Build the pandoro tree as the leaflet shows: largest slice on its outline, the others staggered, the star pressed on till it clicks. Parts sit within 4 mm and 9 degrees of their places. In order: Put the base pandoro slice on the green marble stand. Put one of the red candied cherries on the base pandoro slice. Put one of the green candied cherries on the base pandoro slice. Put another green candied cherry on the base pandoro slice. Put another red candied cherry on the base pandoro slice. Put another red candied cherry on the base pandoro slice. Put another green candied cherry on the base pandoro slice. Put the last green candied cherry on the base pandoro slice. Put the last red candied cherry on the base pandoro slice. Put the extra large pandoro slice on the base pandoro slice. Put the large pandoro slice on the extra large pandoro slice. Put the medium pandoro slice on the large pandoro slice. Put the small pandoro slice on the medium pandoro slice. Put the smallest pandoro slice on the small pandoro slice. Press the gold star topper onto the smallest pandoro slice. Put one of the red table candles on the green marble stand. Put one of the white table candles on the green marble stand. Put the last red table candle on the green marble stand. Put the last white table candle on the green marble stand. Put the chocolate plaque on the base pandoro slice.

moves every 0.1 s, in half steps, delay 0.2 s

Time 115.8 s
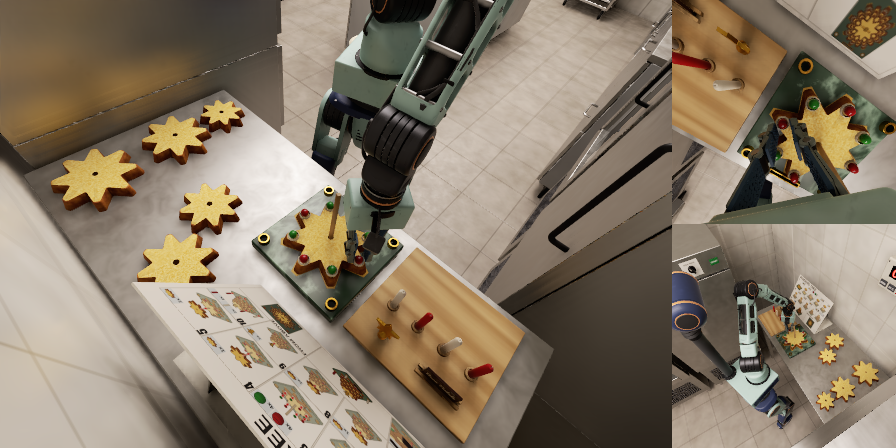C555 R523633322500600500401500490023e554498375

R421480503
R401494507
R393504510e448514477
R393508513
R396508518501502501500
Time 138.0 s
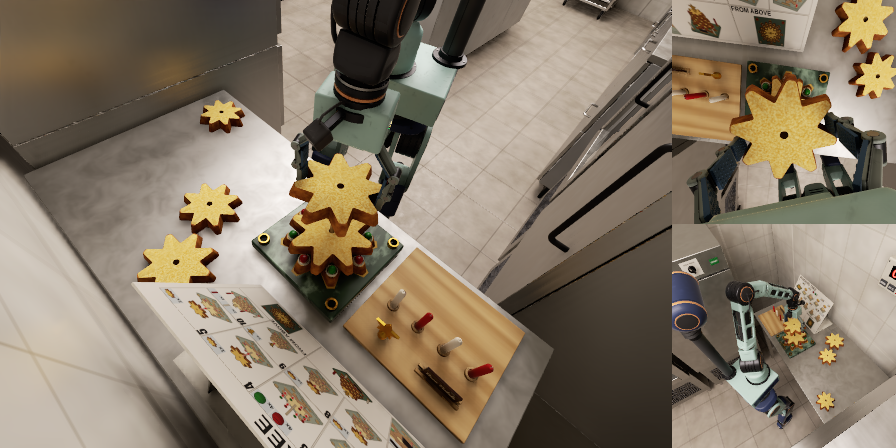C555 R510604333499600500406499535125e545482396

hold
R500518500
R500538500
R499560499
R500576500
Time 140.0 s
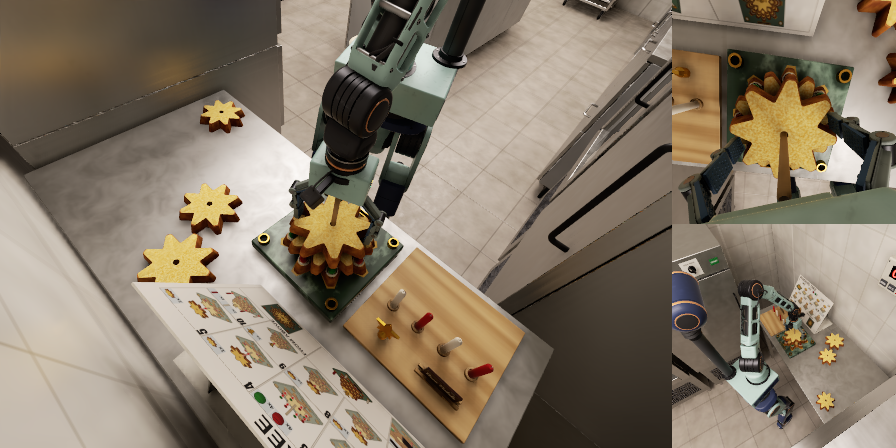C555 R509631334499600500406499535137e544493378

hold
R500480500
R499462499
R490452499
R474452495500502500495
R447466489501506499500
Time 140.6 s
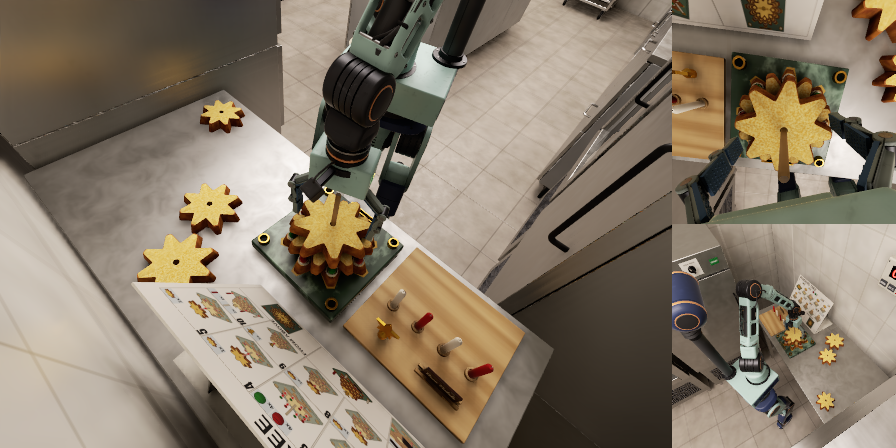C555 R509624333499600500406499535136e544490382

R421484482501508499493
R404504480500512500500
R396516477500514500500
R396524477500516500500
R396530477499516501500e448550450
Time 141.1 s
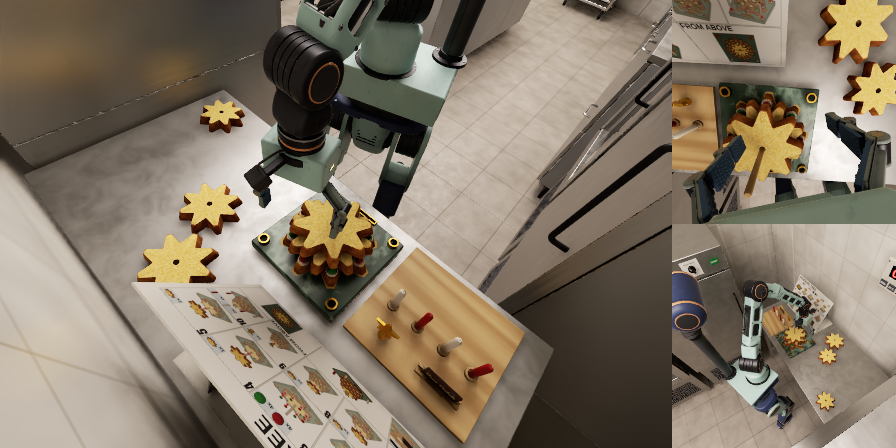C555 R488621329500600500410500543129e534494376

R397530479499516501500
R400528479499516501500
R399528477499516501500
R396530477499514501500
R400528479499514501500
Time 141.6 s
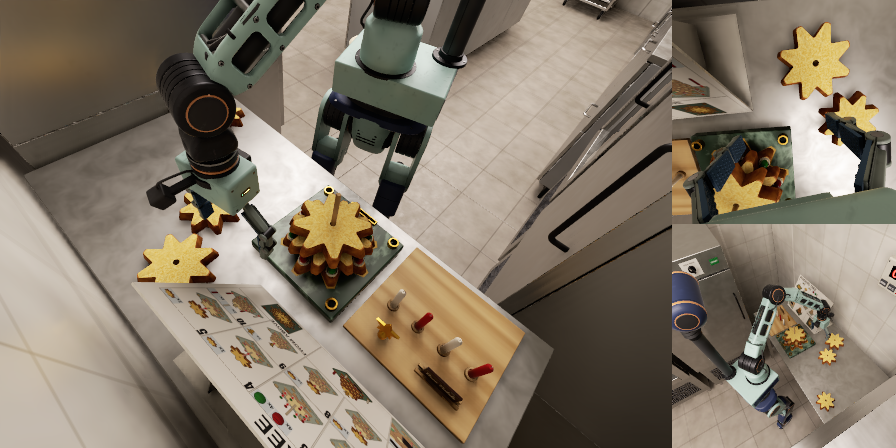C555 R459629323500600501417500556129e518509365

R409526481499512501500
R420526483499508501500
R437526486
R463522490496502502500
R484518496
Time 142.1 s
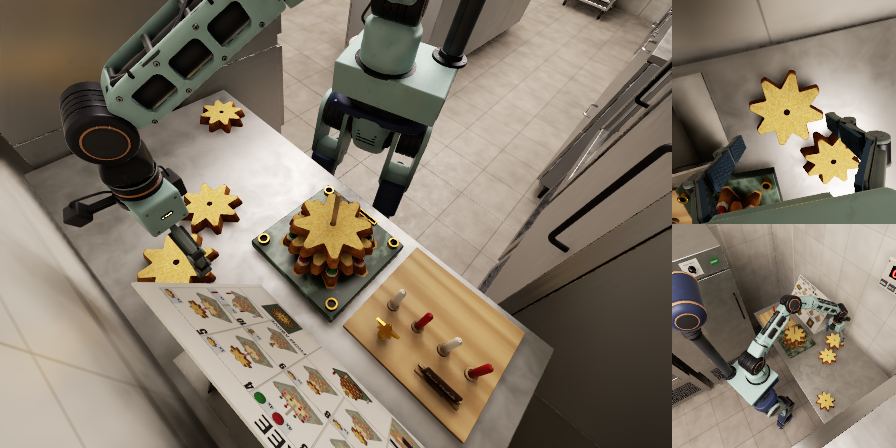C555 R438636318501600501423500563129e503524361

R494512497499500501500
hold
R500500500
hold
hold
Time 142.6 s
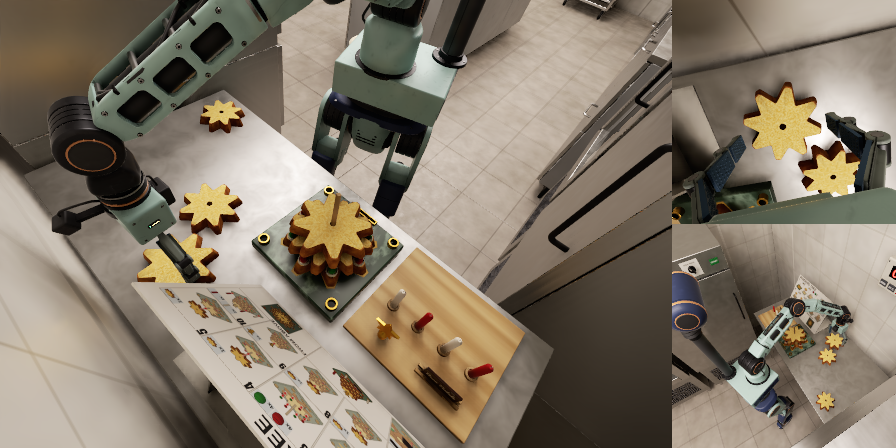C555 R434640317500600500423500564129e498529360

hold
R504514498
R508528500500502500500e507516490
R507536501
R503532500
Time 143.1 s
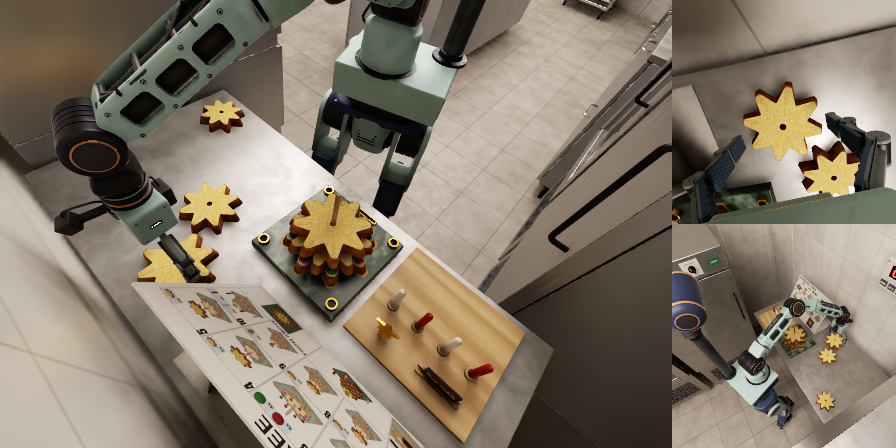C555 R434642317500600500423500564129e499529360

R500526500
R499518499
R500510500
hold
hold
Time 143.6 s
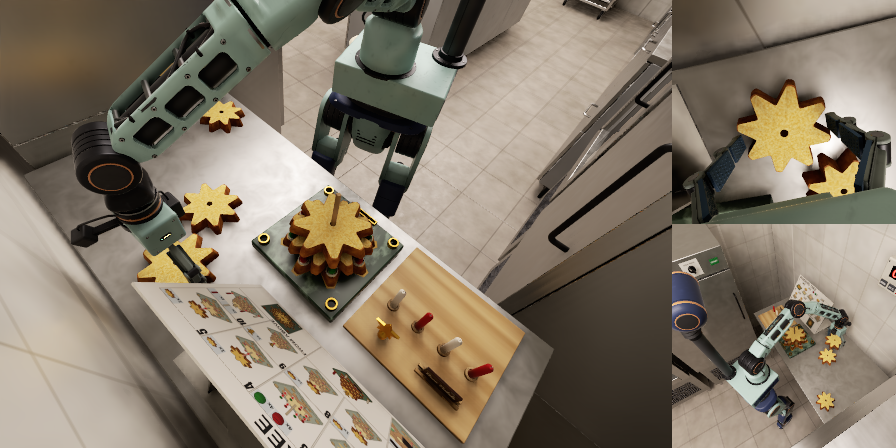C555 R435649317500600500424500565129e498534358

R500500500500500500485
hold
R500500500
hold
hold
hold
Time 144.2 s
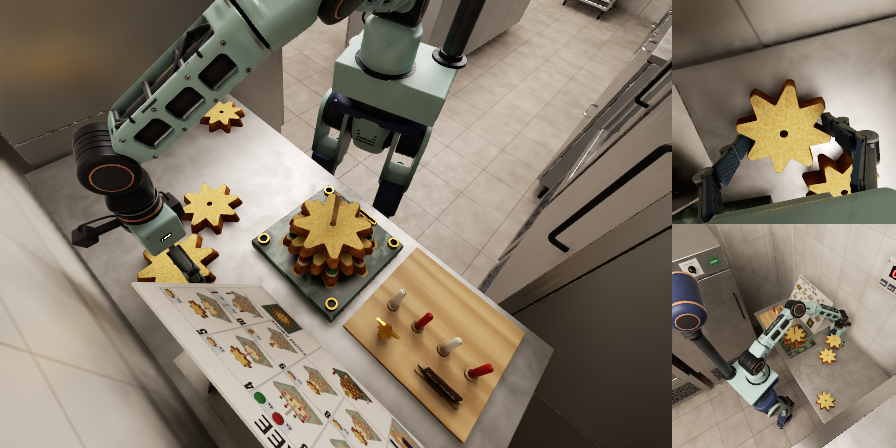C555 R435649317500600500424500565116e498534358

R500482500500500500497
R501460501
R509430502
R519412503
R537404507
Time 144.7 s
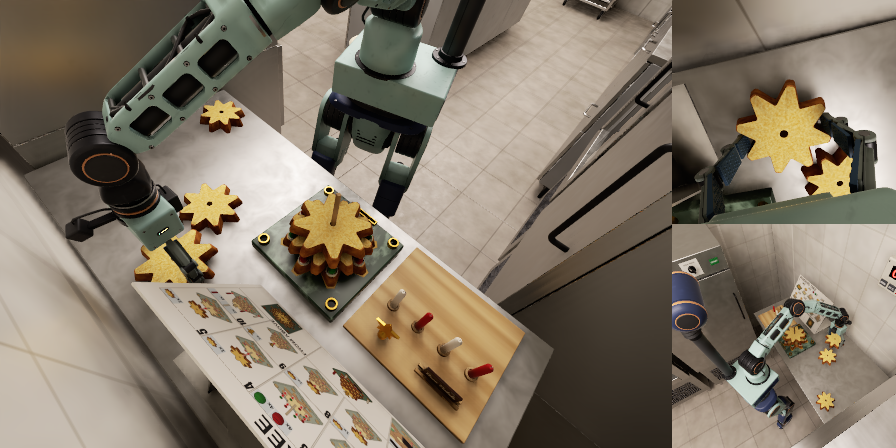C555 R435643317500600500424500565116e499531359

R554412512500502500500
R570418516e567428521
R579428518503502500500
R587436518
R589444519501502499500
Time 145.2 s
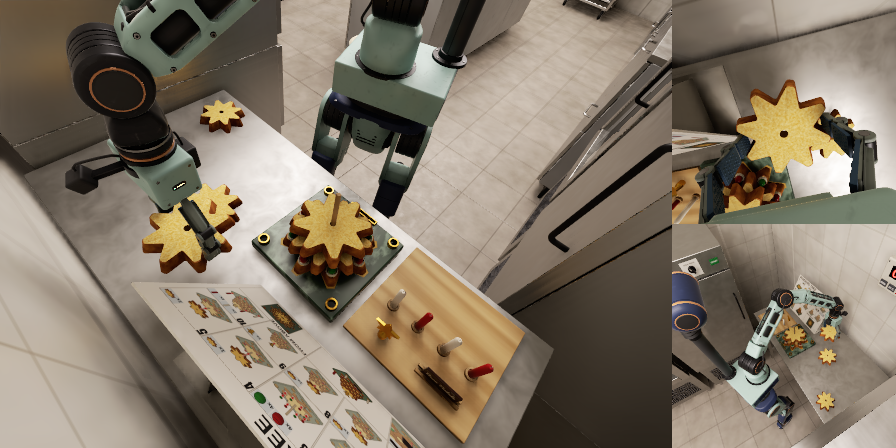C555 R451617321499600499424500566116e516508366

R593450520501504499500
R596454520
R600456521504502498500
R597458521
R597458521501502499500
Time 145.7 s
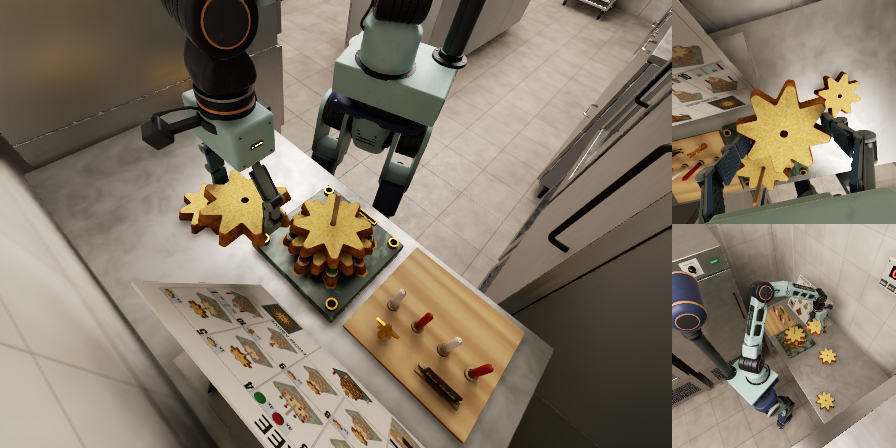C555 R477603326499600500426499567116e534492380

R600460521501504499500e548462563
R596468520
R586480516
R566500514
R550516511
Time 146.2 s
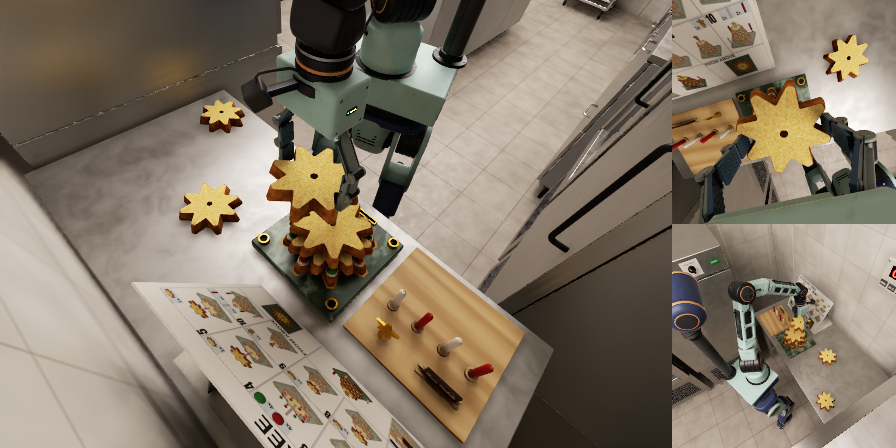C555 R503594332499600500427499569116e545482397

R528524504
R511522500
R501512501
hold
R500500500
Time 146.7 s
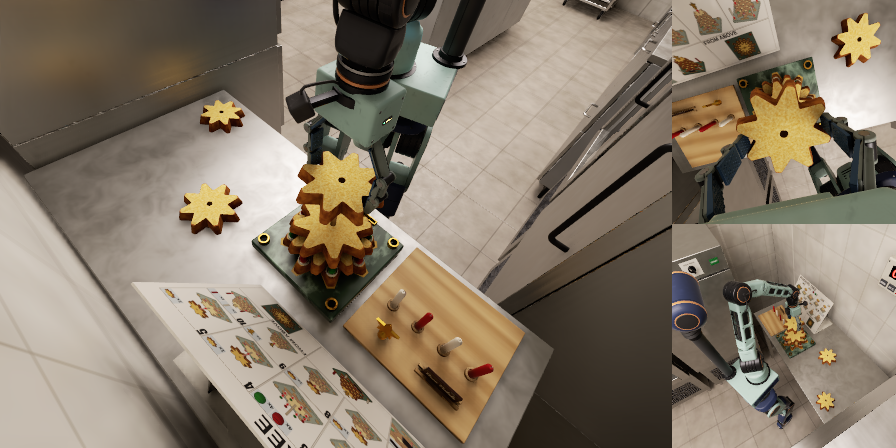C555 R510599334499600501427499569116e547482398

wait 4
R500502500
R500506500499500499500
R500510500
R500510500
R500510500
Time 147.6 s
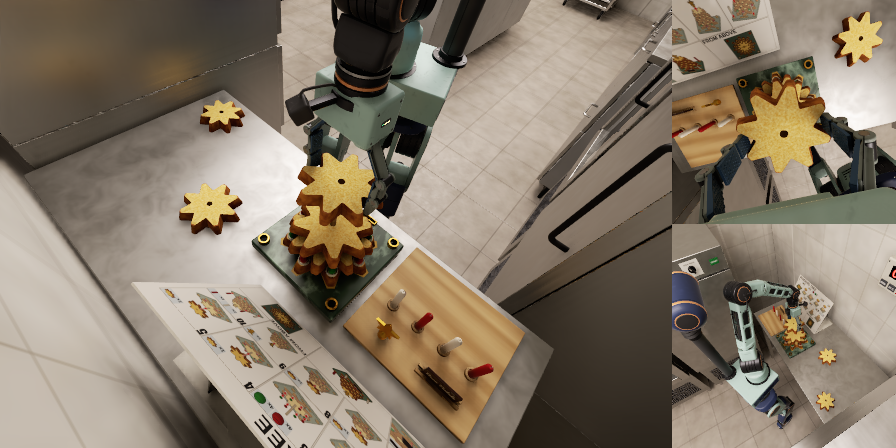C555 R510600334500600500427500569116e547482397

R500510500
R499508501
R499504501
R500502500
hold
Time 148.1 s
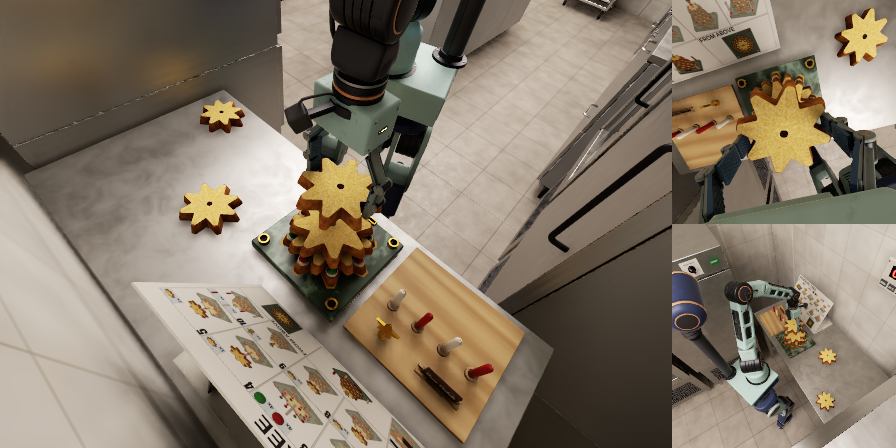C555 R510603334500600500427500569116e547483395

hold
R500514500
R500530500
R500548500
R500560500
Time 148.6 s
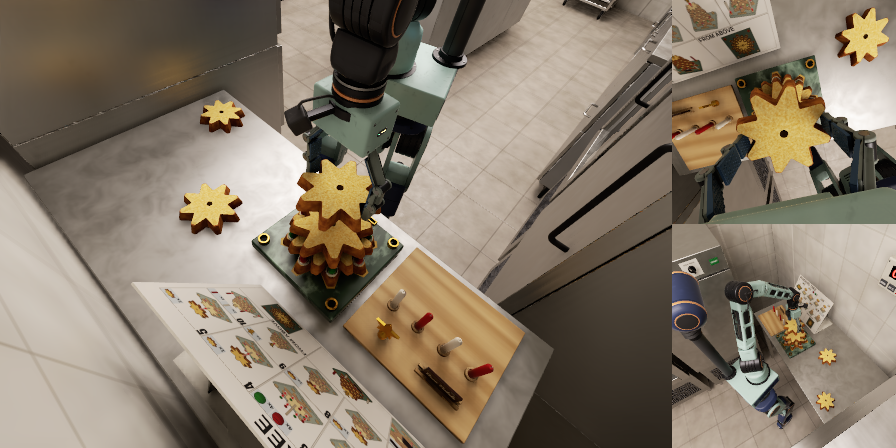C555 R510605334500600500427500569116e547484393

R500562500
R500552500e503520467
R500538500e503516476
R500526500e501510484
R499520501e500508489
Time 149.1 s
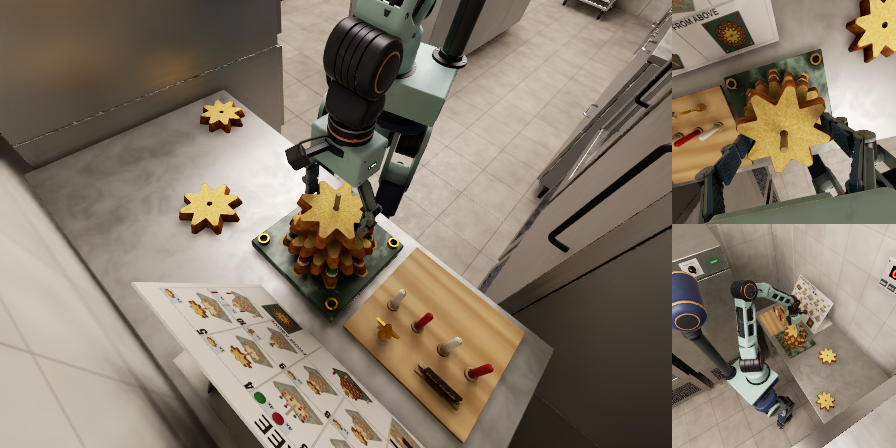C555 R510620334500600501427500569116e547489384

R500514500
R500508500
hold
hold
R500500500500500500511
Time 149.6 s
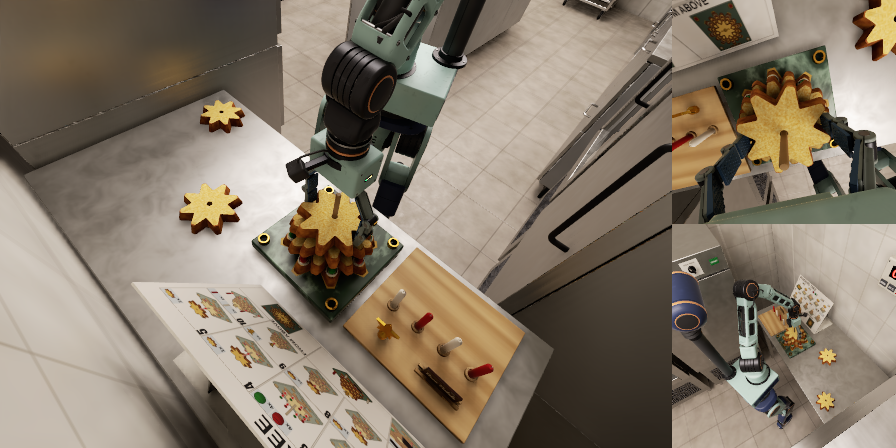C555 R509624334500600500427500569116e547491382

hold
hold
hold
hold
hold
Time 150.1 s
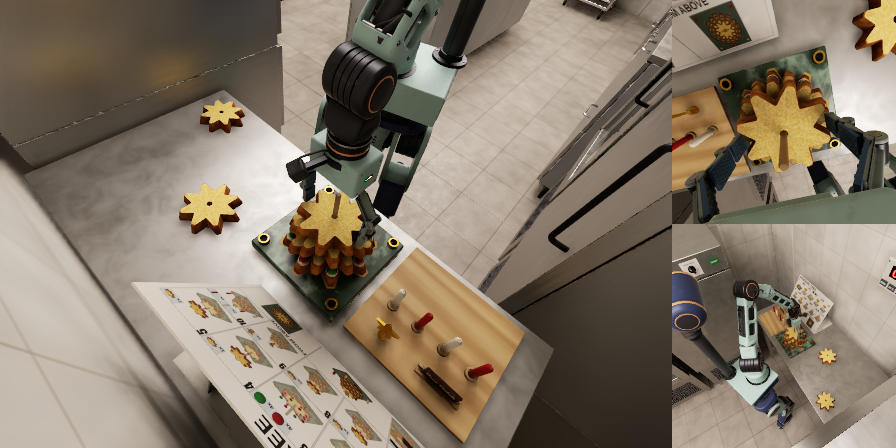C555 R509624334500600500427500569127e547491382

R500482500
R499464501
R487456502
R472458501500500500495
R442472498
R416488499500500500493
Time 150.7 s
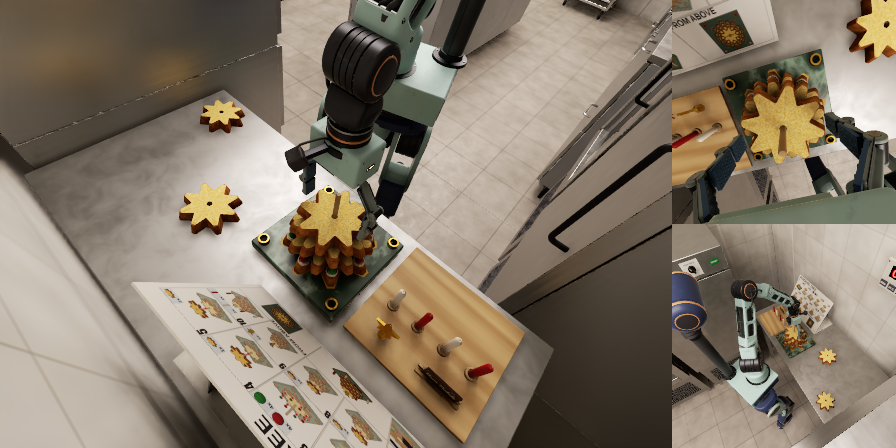C555 R508617334500600500427500569127e546487387

R400506503
R394514506
R394518511
R395518520e446526470
R396518530e445524477
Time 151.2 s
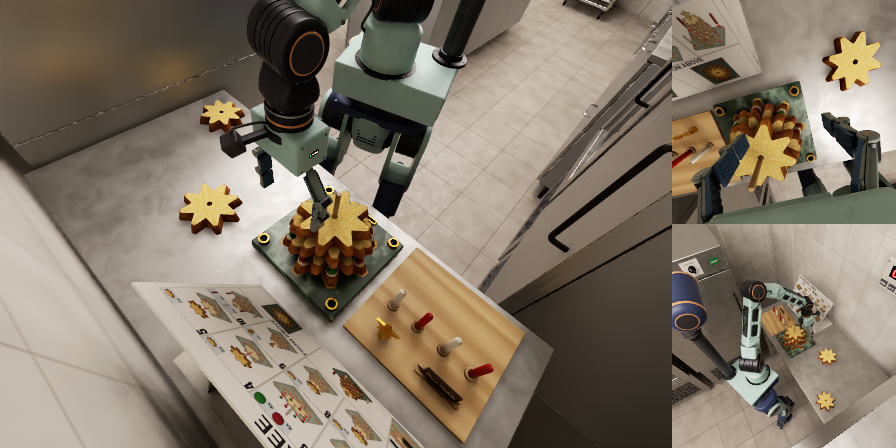C555 R486616334500600500427500569120e536491381

R398518540e440520485
R404520548e439518493
R409526555
R420540549
R432554544
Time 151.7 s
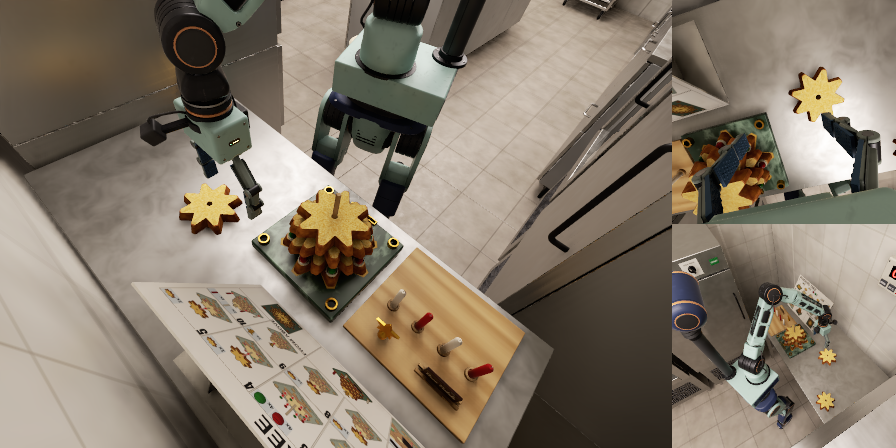C555 R456622345501600500427501569120e516498375

R454560529
R475558515
R489544506
R496528502
hold
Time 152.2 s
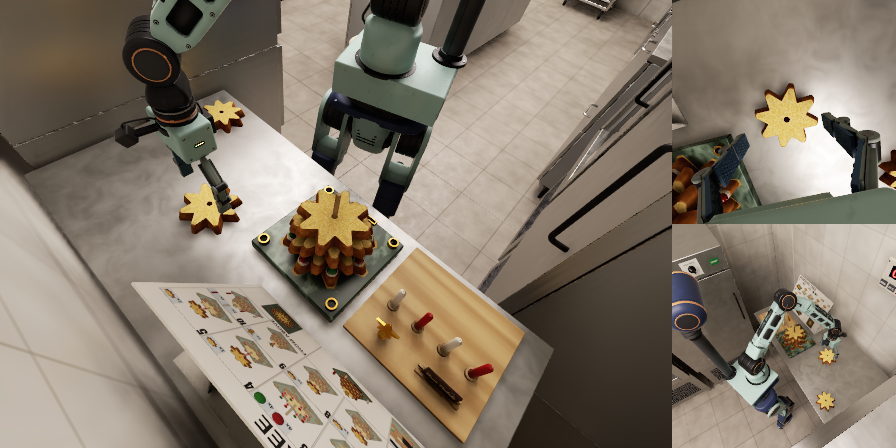C555 R443636353501600500427501569120e503507372

R500504500
hold
hold
hold
R501514501
R503528503
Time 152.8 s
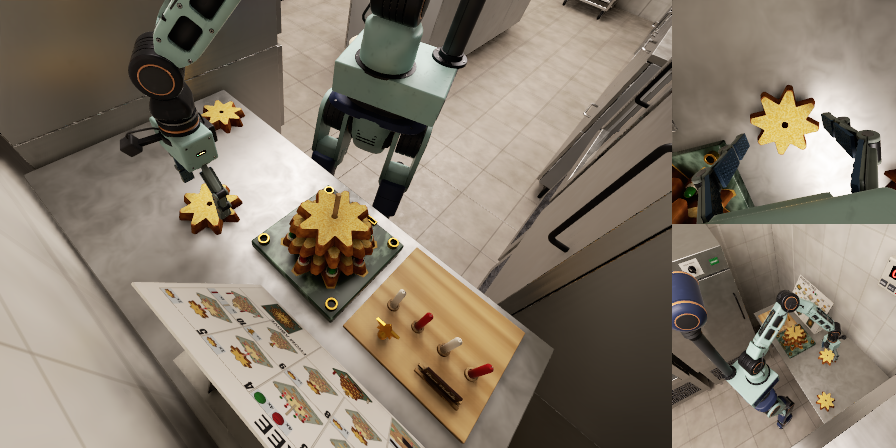C555 R442639353500600500427500569120e503508372

R500536503
R499534501
R500526500
R500518500
R500508500
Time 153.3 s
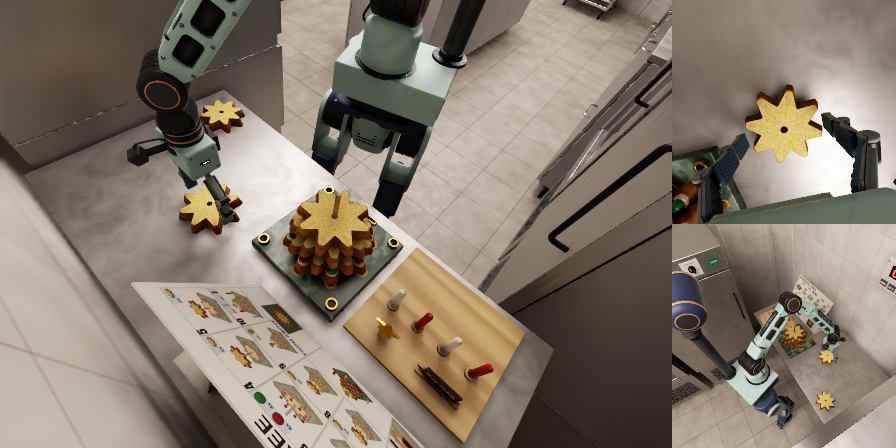C555 R443646354500600500427500569120e500511371

hold
hold
R500500500500500500485
hold
hold
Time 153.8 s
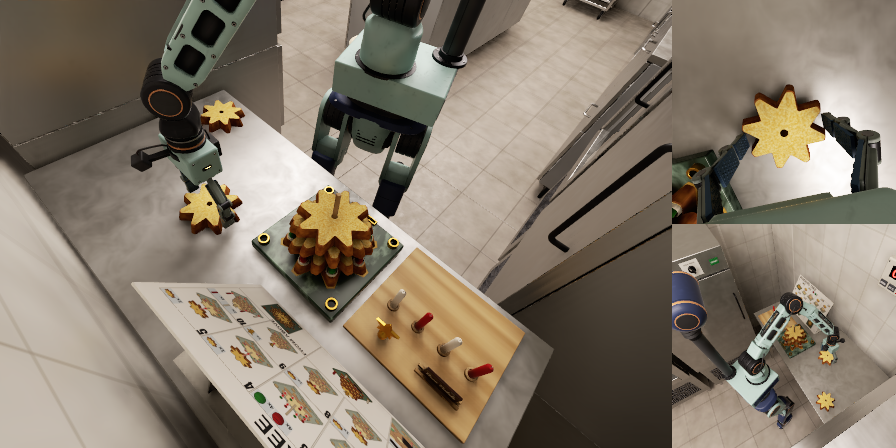C555 R443648354500600500427500569119e499513370

hold
R500500500500500500496
hold
hold
R500484500e514492499
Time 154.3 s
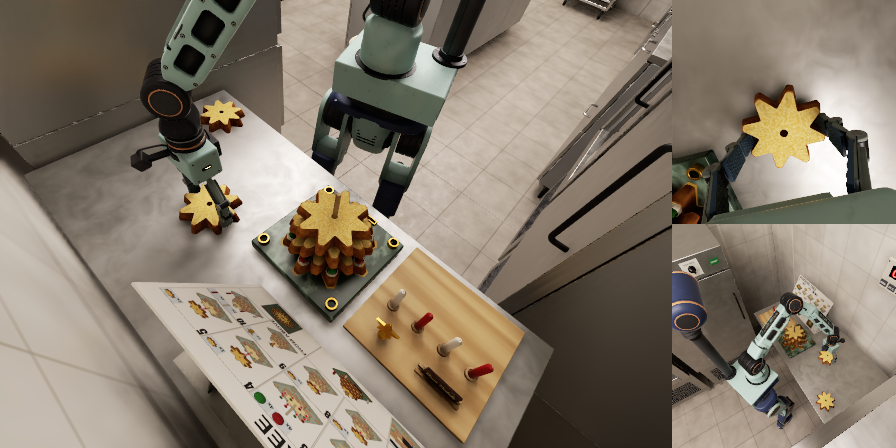C555 R443648354500600500427500569107e499513370

R503462500
R507436498
R514418497500498500500
R529410492501494501500
R548410487503490500500
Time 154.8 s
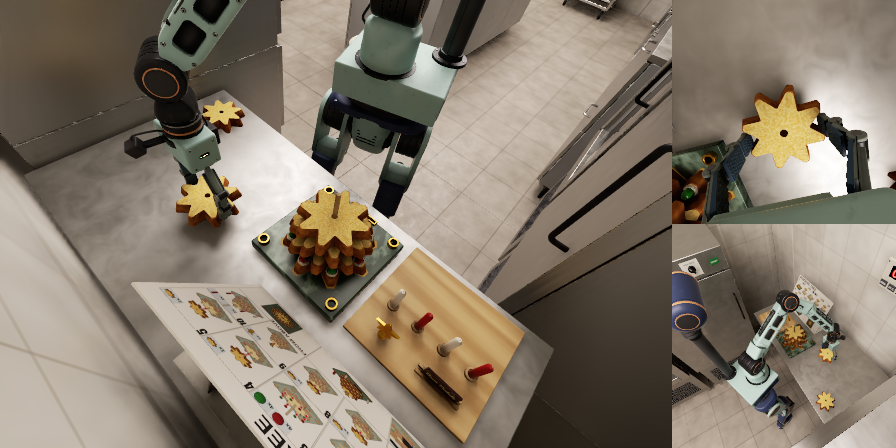C555 R444635353500600499427500568107e505505373

R563418482501486499500
R570426480501484499500
R575436477501484499500e564460531
R582442475501484499500
R587448474501484499500
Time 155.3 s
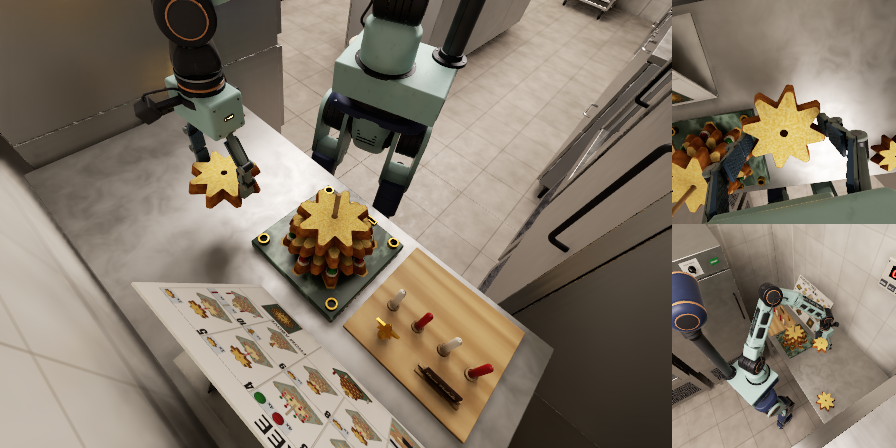C555 R461614348499600500419500558107e523491383

R587452474501484499500
R591454472501484499500
R590456474501486499500
R591456472501484499500
R590460474501484499500
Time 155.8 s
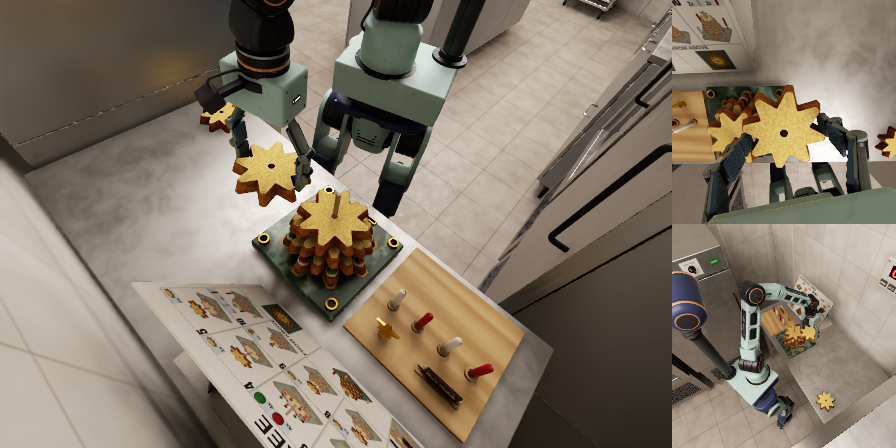C555 R485600341499600500411499546107e536482395

R584470474501488499500
R575482477500492497500
R559500481
R543516485501498499500e518506489
R525524490500498500500e515508484
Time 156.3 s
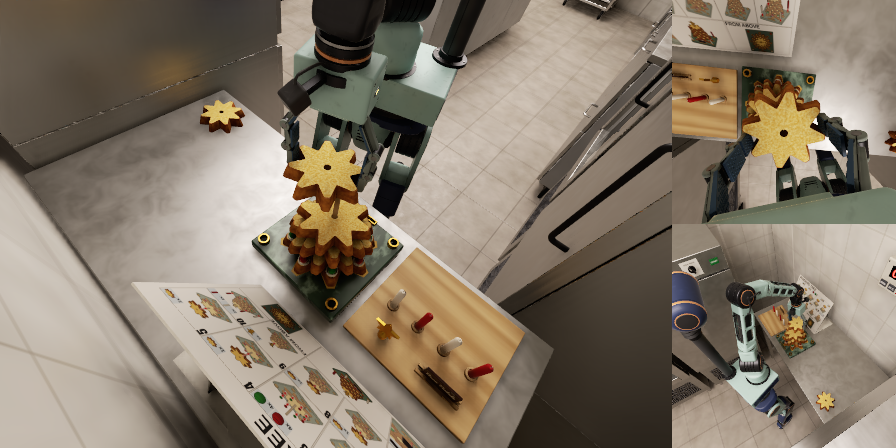C555 R505593335499600501407499537107e540479402

R508522497e508504488
R501512501
hold
hold
hold
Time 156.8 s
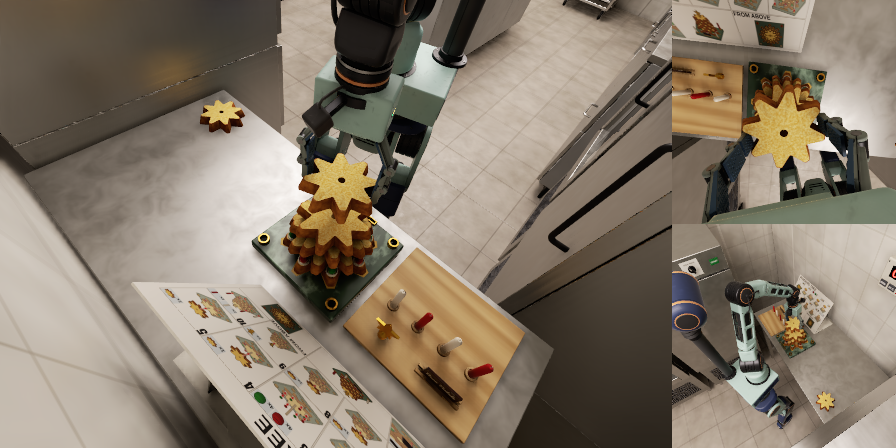C555 R510598334499600501407499536107e543481399

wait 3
R500502500
R500508500500500497500
R499510499
R499510499499498499500
R500510500
R499510501
R500510500
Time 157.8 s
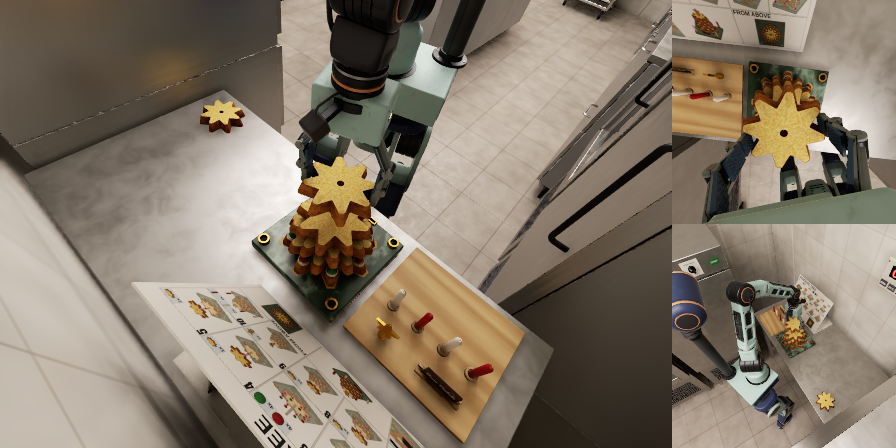C555 R510600333501600500406501535107e543481398

R500506500
hold
hold
R500502500
R500516500
